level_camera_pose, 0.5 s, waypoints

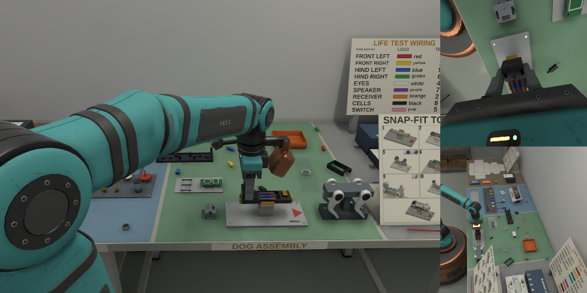R 77 526 710, 0 100 0, -3 0 100, 41. Camera 616, 0 48 87, 100 0 0
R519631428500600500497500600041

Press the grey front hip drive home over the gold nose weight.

R519630427500600500497500600055
